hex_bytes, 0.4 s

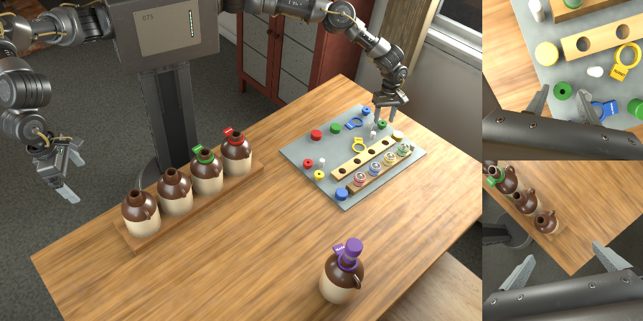R -419 844 658, 25 97 4, 14 0 -99, 110. L 578 1177 1227, 2 98 -21, -99 0 -12, 52. Base. Camera 1234, 0 76 65, 100 0 0

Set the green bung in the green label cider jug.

8008008008008008000007E880687D800800800881800800800
